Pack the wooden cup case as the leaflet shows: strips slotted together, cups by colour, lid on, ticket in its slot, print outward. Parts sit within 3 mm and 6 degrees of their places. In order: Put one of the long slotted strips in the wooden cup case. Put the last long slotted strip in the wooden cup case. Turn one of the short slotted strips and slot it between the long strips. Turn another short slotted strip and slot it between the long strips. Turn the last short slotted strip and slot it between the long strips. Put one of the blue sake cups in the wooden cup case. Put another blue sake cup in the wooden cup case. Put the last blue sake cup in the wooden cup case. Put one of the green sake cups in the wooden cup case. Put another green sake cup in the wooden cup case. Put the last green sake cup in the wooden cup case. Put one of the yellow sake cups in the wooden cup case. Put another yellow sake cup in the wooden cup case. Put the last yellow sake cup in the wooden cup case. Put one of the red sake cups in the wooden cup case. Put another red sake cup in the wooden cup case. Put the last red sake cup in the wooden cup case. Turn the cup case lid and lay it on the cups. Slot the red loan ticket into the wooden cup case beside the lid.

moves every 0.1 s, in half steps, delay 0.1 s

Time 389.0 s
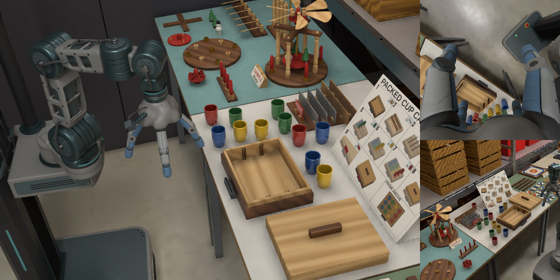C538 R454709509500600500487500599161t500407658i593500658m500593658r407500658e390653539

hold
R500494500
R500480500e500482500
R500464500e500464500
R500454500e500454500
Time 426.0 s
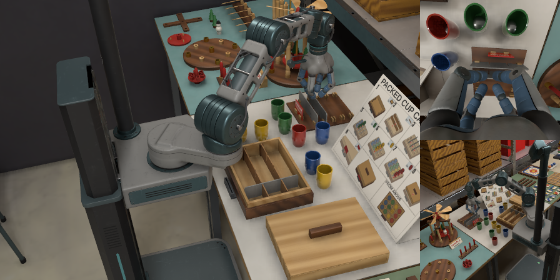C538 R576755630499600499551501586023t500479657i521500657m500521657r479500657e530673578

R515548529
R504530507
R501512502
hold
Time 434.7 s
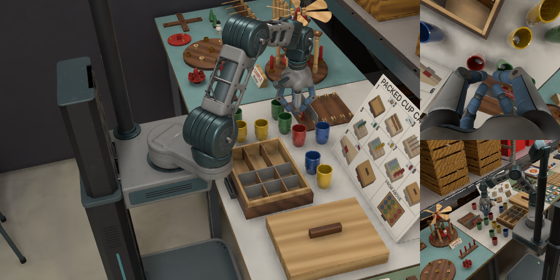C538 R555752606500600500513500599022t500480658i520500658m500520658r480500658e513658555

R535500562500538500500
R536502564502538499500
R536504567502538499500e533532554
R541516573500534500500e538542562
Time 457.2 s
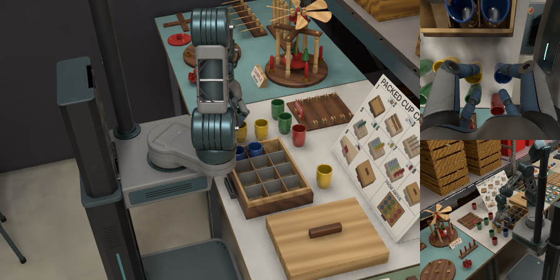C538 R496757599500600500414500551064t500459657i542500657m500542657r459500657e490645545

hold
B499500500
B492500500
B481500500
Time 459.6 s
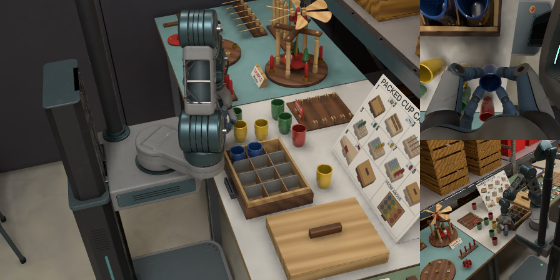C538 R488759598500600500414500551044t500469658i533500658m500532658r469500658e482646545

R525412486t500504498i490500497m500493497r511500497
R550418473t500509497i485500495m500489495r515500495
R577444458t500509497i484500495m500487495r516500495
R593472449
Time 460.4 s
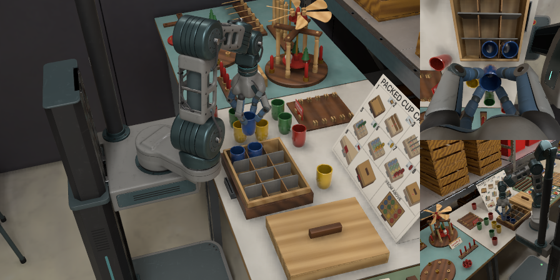C538 R519742581499600500414499551041t500470657i531500658m500530657r471500658e483643529

R578508456
R558512469
R531510484
hold
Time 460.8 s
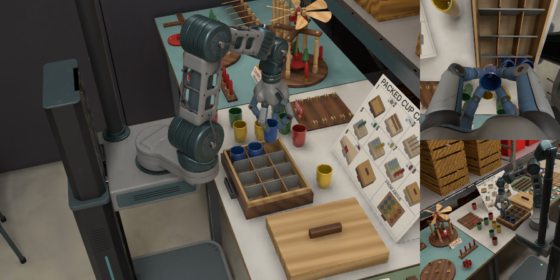C538 R532744573499600500414499550041t500470657i531500658m500530657r471500658e487644529

hold
R498498501
hold
hold
R501522502499502498500
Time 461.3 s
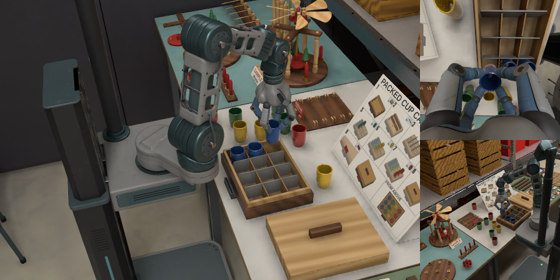C538 R532744574500600500414500551041t500470657i531500658m500530657r471500658e487644529

R500548503497502497500
R500568503
R498574501e528520529
R500564500e525520523
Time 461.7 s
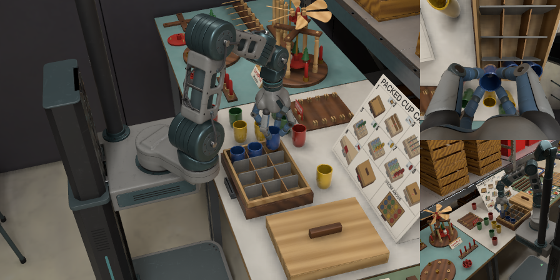C538 R532757574501600498414502551041t500470657i531500658m500530657r471500658e492646535

R499546498e518514518
R500522500i485499494r515499494e509506508
Re503502503
Ri485499494r515499494
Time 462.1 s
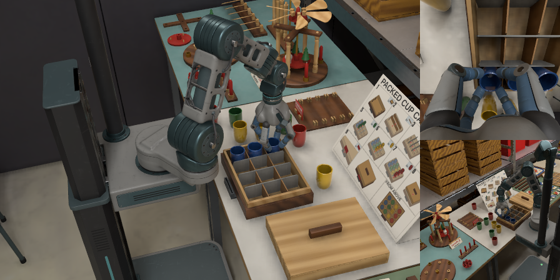C538 R532763574501600499414502551041t500470657i531500657m500530657r471500658e494648537

Ri485499494r515499494
Ri485499494r515499494
Rt500504499i492499498m500494498r508499498
Rt500501500i500500501m500501500r501500500
R500498500t500498500i502500500m500502500r498500500
Rt500496500i504500500m500504500r496500500
R501488502t500489500i510500499m500510500r488500499
R504466507t500490500m500509500
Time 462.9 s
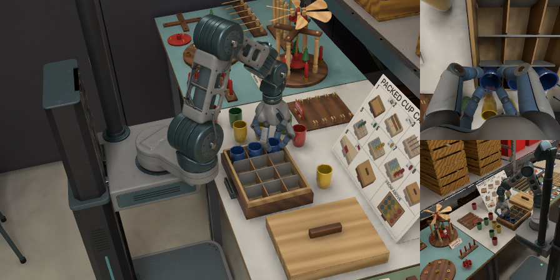C538 R532763574501600499414502551048t500467657i534500658m500534657r468500658e494648537

R512452529t500494500
R524452561i502500500r497500500
R536464588
R539480601501500502500
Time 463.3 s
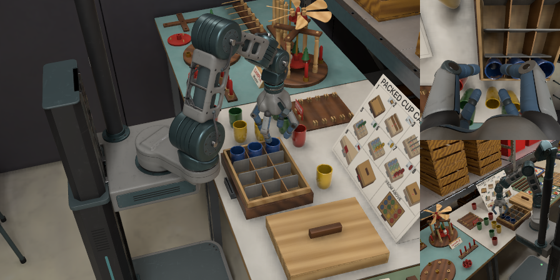C538 R536753585501600499414502551064t500459657i542500657m500542657r458500657e495648541

R542496604
R540508602501500502500
R533518588e540534568
R524530561e529534549
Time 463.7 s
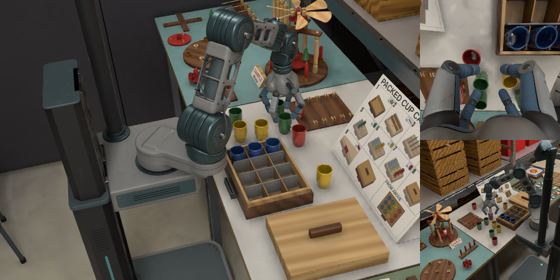C538 R543753604499600499414500551064t500459657i542500657m500542657r458500658e505654557

R515528532
R506516513
hold
hold
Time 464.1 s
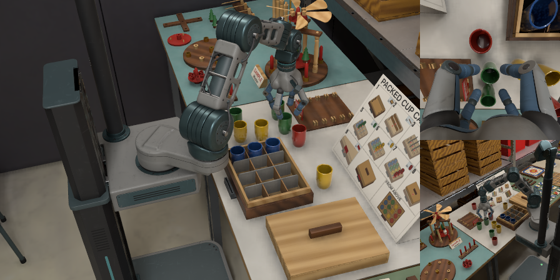C538 R546758610500600499414500551064t500459657i542500657m500542657r458500658e508657561

hold
R502516499502500499500t500504500i495500500m500496500r505500500
R500534497
R499540498t500504500i495500500m500496500r505500500
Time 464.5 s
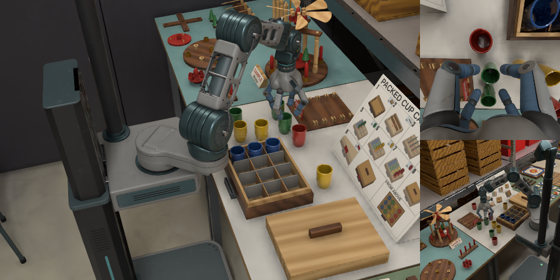C538 R546760610500600500414500552061t500461657i540500657m500540657r460500658e508658561

R500534500t500504500i495500500m500496500r505500500
R500520500t500504500i495500500m500496500r505500500
Rt500504500i495500500m500496500r505500500
Rt500504500i495500500m500496500r505500500
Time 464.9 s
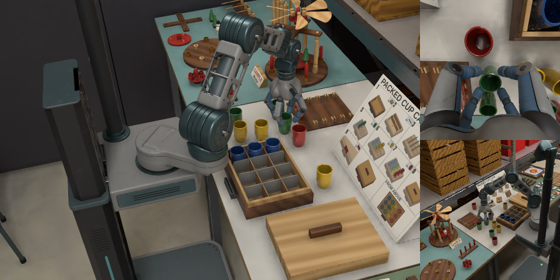C538 R546766610500600500414500552051t500466657i534500657m500535657r466500657e509660563

R500496500t500504500i495500500m500496500r505500500
R500488500t500504500i495500500m500496500r505500500
R500472500t500499500i499500499m500499500r502500499
R500446500t500503499i493500497m500494498r507500497
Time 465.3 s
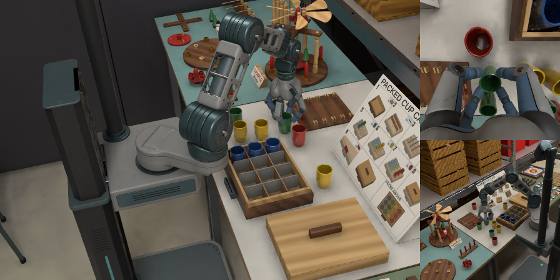C538 R546764610500600500414500552045t500469657i531500658m500533658r469500658e509658562

R497422497t500506498i488500495m500489496r512500495
R486414480501500502500t500509496i485500494m500486494r515500494
R471418457t500508497m500487495
R454442431
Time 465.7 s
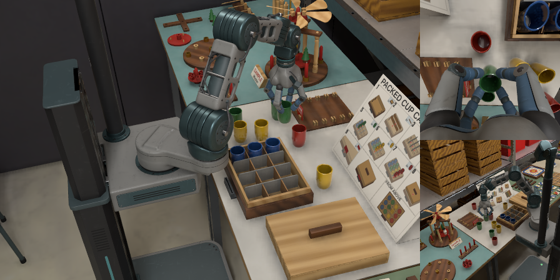C538 R544749607500600501414500552043t500470657i529500657m500532657r470500657e502651553

R441468416
R437488409
R438496406
R436500404
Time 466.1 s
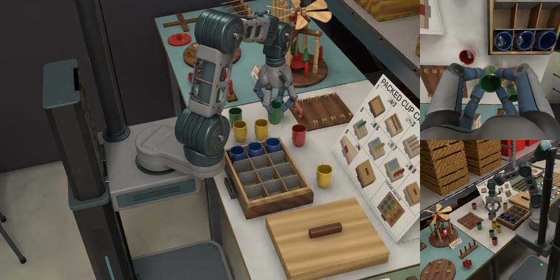C538 R532742590500600501414500552043t500470657i529500657m500532657r470500657e490645536

R435500406
R436500407
R436500407
R436502407497498503500
